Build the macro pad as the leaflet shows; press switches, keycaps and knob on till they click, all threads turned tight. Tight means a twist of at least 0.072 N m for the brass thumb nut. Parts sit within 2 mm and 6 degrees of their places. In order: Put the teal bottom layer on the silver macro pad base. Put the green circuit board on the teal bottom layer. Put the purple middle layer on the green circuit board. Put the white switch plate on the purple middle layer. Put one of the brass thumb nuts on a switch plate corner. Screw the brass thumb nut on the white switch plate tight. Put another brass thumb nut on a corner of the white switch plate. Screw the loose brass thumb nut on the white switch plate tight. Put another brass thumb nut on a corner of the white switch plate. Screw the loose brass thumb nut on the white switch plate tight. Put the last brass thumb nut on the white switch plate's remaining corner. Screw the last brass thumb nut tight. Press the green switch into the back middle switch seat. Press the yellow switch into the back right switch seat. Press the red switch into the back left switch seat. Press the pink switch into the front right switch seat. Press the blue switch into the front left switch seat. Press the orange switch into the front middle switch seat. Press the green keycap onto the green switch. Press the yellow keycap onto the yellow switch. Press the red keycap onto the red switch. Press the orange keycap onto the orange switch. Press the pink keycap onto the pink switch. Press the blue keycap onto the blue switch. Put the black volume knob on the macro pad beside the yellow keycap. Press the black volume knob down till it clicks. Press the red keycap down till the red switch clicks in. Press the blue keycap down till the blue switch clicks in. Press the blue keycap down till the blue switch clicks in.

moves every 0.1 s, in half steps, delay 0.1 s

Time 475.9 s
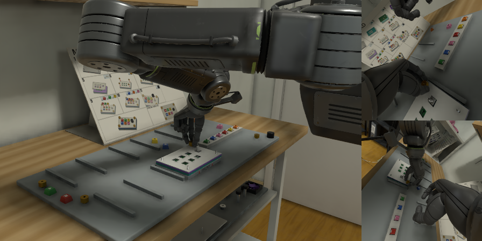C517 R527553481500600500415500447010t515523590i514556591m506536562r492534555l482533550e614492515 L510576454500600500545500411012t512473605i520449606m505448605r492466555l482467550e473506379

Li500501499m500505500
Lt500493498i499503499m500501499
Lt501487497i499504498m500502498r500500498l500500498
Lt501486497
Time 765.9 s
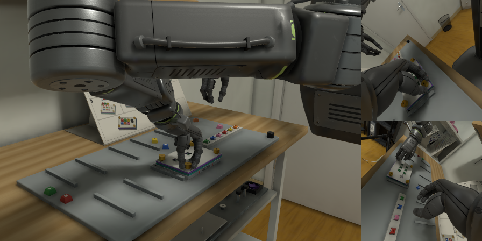C517 R527553481500600500415500448021t512522605i520556605m505556605r492534556l482533550e616498516 L506576419500600500431500427010t506473605i525453605m510447605r492466556l482466549e473505337

Lt505504500i498494500m494500500
Lt510503500i494493500m491504500
Lt511501500i492494500m492506500
Lt507498499i494498499m496506499
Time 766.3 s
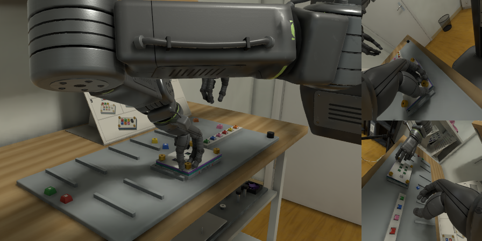C517 R527553481500600500414500448021t512522605i520556605m505556605r492534556l482533550e616498516 L506576419500600500431500427018t512477605i522446605m502446605r492466556l482466549e473505337

Lt503493498i496504499m501507499
Lt500488497i498508498m504507498
Lt499488497i498509498m504507498
Lt496490498i499507499m502502500
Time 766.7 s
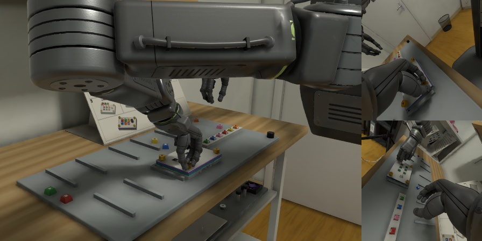C517 R527553481500600500414500448021t512522605i520556605m505556605r492534556l482533550e616498516 L506576419500600500431500427008t516472604i517449604m503454604r492466556l482466549e473505337

Li500507499m501501500
Li502507498m502500499
Lt496490497i502508498
Lt496489497i502508498m503501499
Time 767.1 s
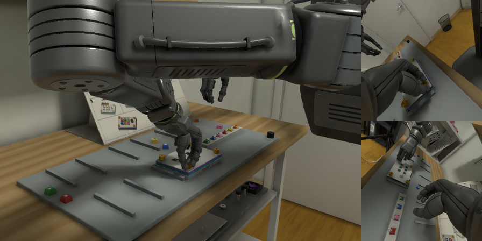C517 R527553481500600500414500448021t512522605i520556605m505556605r492534556l482533550e616498516 L506576419500600500431500427009t514472605i518450605m505453605r492466556l482466549e473505337

Lt496488497i502508498m503501499
Li501509498
hold
Lt500488497i499508498m500503499
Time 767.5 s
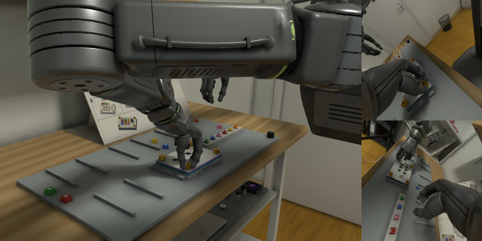C517 R527553481500600500415500448021t512522605i520556605m505556605r492534556l482533550e616498516 L506576419500600500431500427008t509472605i522453605m509450605r492466556l482466549e473505337

Lt497501500i503500500m501496500
Lt497504500i504498500m501494500
Lt498504500i504497500m499495500
Lt503504500i500495500m496498500
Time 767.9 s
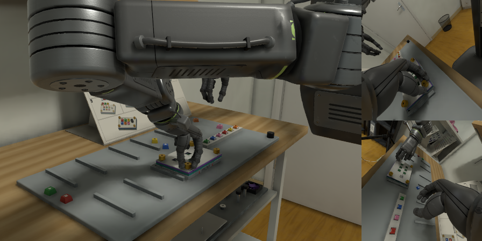C517 R527553481500600500414500448021t512522605i520556605m505556605r492534556l482533550e616498516 L506576419500600500431500427012t505473605i525453605m510446605r492466556l482466549e473505337

Lt508503500i495493500m492503500
Lt511502500i492493500m491506500
Lt509500500i493496500m494506500
Lt504495499i495501499m499506499
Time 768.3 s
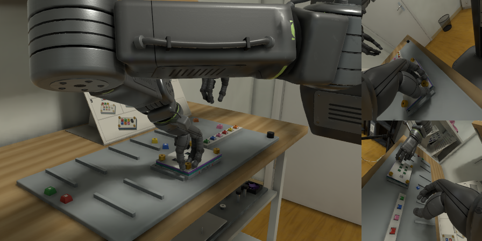C517 R527553481500600500414500448021t512522605i520556605m505556605r492534556l482533550e616498516 L506576419500600500431500427017t514477605i520445605m501448605r492466556l482466549e473505337

Lt501490498i497507498m503507498
Lt499487497i498509498m504507498
Lt496490498i500508499m503503499
hold
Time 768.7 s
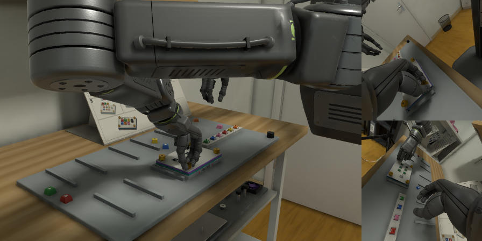C517 R527553481500600500414500448021t512522605i520556605m505556605r492534556l482533550e616498516 L506576419500600500431500427008t516472604i516449604m503454604r492466556l482466549e473505337

Lt496490497i501507498m502501499
Li501507498m502501499
Lt497489497i502508498m502501499
Lt497488497i502508498m502501499
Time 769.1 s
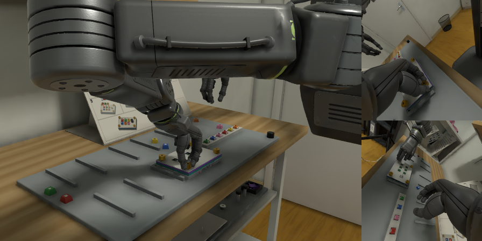C517 R527553481500600500414500448021t512522605i520556605m505556605r492534556l482533550e616498516 L506576419500600500431500427009t513472605i518450605m506452605r492466556l482466549e473505337

Li502508498m502502498
Li500508498m502502498
Lt500488497i500508498
Lt498500500i502501500m501497500
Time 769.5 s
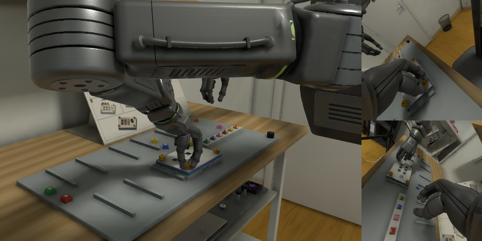C517 R527553481500600500414500448021t512522605i520556605m505556605r492534556l482533550e616498516 L506576419500600500431500427008t508471605i522453605m509450605r492466556l482466549e473505337

Lt497503500i504499500m501495500
Lt498504500i504497500m500495500
Lt501504500i502496500m497497500
Lt506504500i497494500m493501500
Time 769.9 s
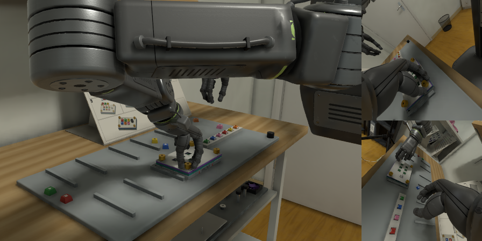C517 R527553481500600500414500448021t512522605i520556605m505556605r492534556l482533550e616498516 L506576419500600500431500427013t505474605i526452605m510445605r492466556l482466549e473505337

Lt510502500i493493500m491505500
Lt510501500i492494500m493506500
Lt506497500i494499500m497506500
Lt502492498i496505499m501506499
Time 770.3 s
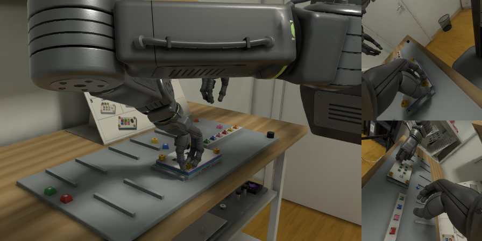C517 R527553481500600500414500448021t512522605i520556605m505556605r492534556l482533550e616498516 L506576419500600500431500427017t515477605i519445605m500449605r492466556l482466549e473505337

Lt499487497i498509498m504507498
Lt496489498i499509498m504505499
Lm502502500
Li501507499m501501500
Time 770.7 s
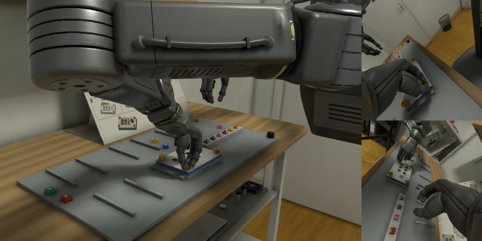C517 R527553481500600500415500448021t512522605i520556605m505556605r492534556l482533550e616498516 L506576419500600500431500427008t515472605i516449605m504454605r492466556l482466549e473505337

Lt497490497m502501499
Li502508498
Lt497488497i502508498m503501499
Lt497488497i502508498m503501498
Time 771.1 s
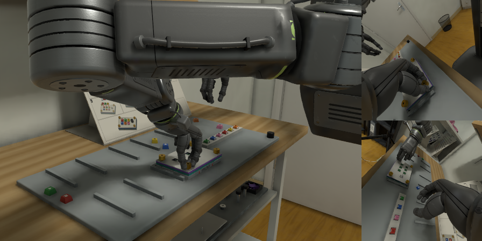C517 R527553481500600500414500448021t512522605i520556605m505556605r492534556l482533550e616498516 L506576419500600500431500427009t512472605i519450605m506452605r492466556l482466549e473505337

Li501508498
Lt499487497i500508498
Lt498499500i502502500m501498500
Lt497502500i504500500m501496500
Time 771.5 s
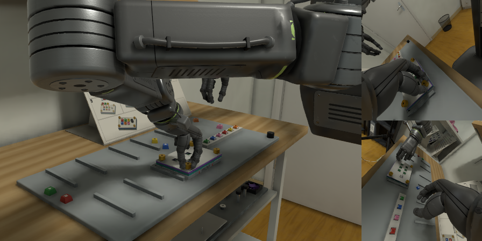C517 R527553481500600500415500448021t512522605i520556605m505556605r492534556l482533550e616498516 L506576419500600500431500427007t507471605i522454605m509449605r492466556l482466549e473505337

Lt497504500i504498500m500495500
Lt499504500i503497500m498496500
Lt504504500i499494500m495499500
Lt509503500i494493500m492503500
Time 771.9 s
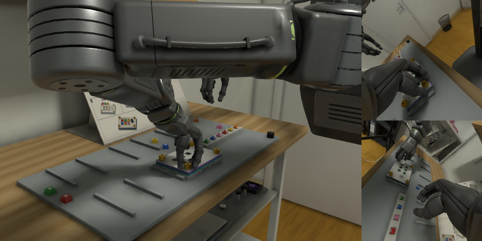C517 R527553481500600500414500448021t512522605i520556605m505556605r492534556l482533550e616498516 L506576419500600500431500427015t505475605i526451605m508444605r492466556l482466549e473505337

Lt511501500i492493500m492506500
Lt508499499i493497500m495506500
Lt504494498i496503499m499507499
Lt500489498i497508499m503507499
